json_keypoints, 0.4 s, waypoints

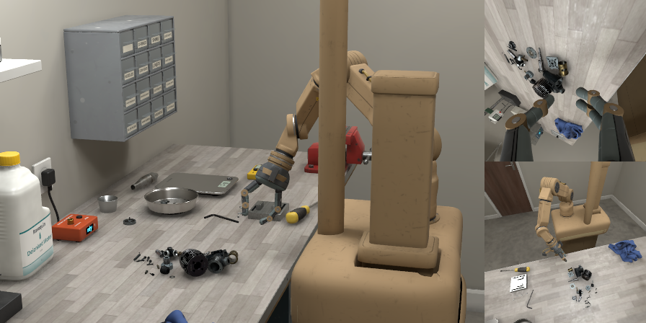R 163 360 110, -40 35 -85, 8 -91 -41, 30, tips 0 -23 122, 10 21 123, -10 21 123. Camera -1532 -119 728, 92 28 -27, 28 -96 -1
{"arm": {"points": [211.0, 317.9, 212.0, 161.5, 382.2, 120.1, 165.5, 337.0, 99.8], "thumb": [0.0, -22.6, 122.3], "index": [9.7, 21.4, 123.3], "middle": [-9.7, 21.4, 123.3]}}

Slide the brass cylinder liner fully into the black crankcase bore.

{"arm": {"points": [206.2, 349.7, 184.1, 162.1, 409.6, 86.6, 155.1, 361.7, 73.3], "thumb": [0.0, -22.2, 122.3], "index": [9.7, 20.4, 123.3], "middle": [-9.7, 20.4, 123.3]}}
